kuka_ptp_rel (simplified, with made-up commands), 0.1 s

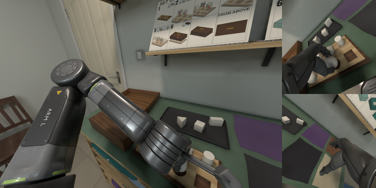R joints 140 65 -82 105 -86 100 -140, 441 -320 283, 0 0 -100, 100 0 0, 96, tips 15 -12 123, 21 106 124, 4 106 125, -13 107 122, -28 104 102. L joints 140 33 -111 139 76 -73 104, 383 77 67, 1 0 -100, -100 8 -1, 39, tips 16 -19 125, 24 -72 125, 6 -73 125, -10 -43 56, -22 -42 51. Torso joints 177. Base. Head 34 17. Camera 161 51 430, 72 54 -43, 56 -82 -10

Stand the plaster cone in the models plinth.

L: PTP_REL {A1 -0.81, A2 -0.19, A3 -0.50, A4 0.37, A5 -1.33, A6 -0.06, A7 0.85}
L: GRIP(24.6)
